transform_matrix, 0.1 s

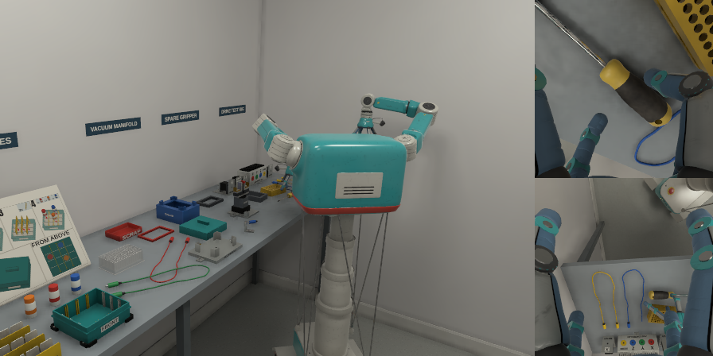R 410 -255 1179, 0 0 -100, 0 100 0, 126, tips 0 -73 123, 72 0 123, 0 72 123, -72 0 123. L 510 92 905, 0 1 -100, 76 65 1, 52, tips 0 33 123, 95 0 110, 0 -32 123, -95 0 110. Base. Camera -1522 669 1549, 94 -20 -27, -20 -98 4
right matrix: -1.000 0.000 0.000 0.410 0.000 1.000 0.000 -0.255 0.000 0.000 -1.000 1.179; gripper: 0.126; thumb: 0.000 -0.073 0.123; index: 0.072 0.000 0.123; middle: 0.000 0.072 0.123; ring: -0.072 0.000 0.123
left matrix: -0.651 0.759 0.003 0.510 0.759 0.651 0.008 0.092 0.004 0.007 -1.000 0.905; gripper: 0.052; thumb: 0.000 0.033 0.123; index: 0.095 0.000 0.110; middle: 0.000 -0.032 0.123; ring: -0.095 0.000 0.110
base: 0.000 0.000 0.000

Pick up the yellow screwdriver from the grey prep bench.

right matrix: -1.000 0.000 -0.001 0.410 0.000 1.000 0.000 -0.255 0.001 0.000 -1.000 1.179
left matrix: -0.650 0.760 0.007 0.511 0.760 0.650 0.006 0.091 0.001 0.009 -1.000 0.885; index: 0.097 0.000 0.108; middle: 0.000 -0.033 0.123; ring: -0.097 0.000 0.108
base: 0.000 0.000 -0.001
